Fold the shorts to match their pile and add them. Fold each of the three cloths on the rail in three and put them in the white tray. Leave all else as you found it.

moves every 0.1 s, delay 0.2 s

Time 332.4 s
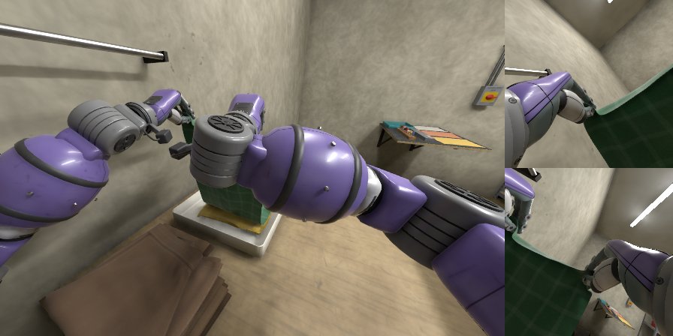C526 R499523353517555582512417554000t518546621i522556626m504548623r488547621e560540292 L456522373517555582489584446000t517452621i522445627m504450625r488453621e400560279 E507526

R498516495497500501500e499507500 L498517495497499501500
R498517495497500500500e501509499 L498516495497500501500
R498517496497499500500e501508499 L498517496497500500500
R499513497 L498512497498499500500
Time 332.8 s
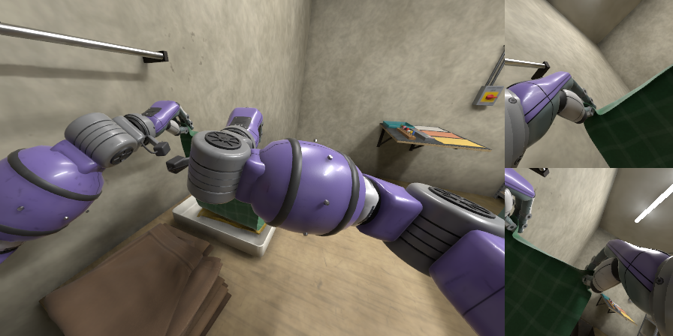C526 R498530351516559579512419558000t518546621i522556626m504548623r488547621e560542292 L454529371516559579488581443000t517452621i522445627m504450625r488453621e397561275 E507526

R499509498498500500500 L499510498
R499504499 L500505499
L500502500499500500500
hold
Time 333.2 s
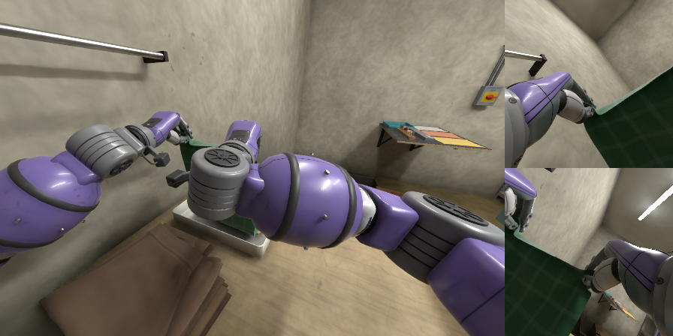C526 R497536349515561578511421560000t518546621i522556626m504548623r488547621e561545291 L454535369515561578489579440000t517452621i522445627m504450625r488453621e396562272 E507526

hold
hold
hold
hold
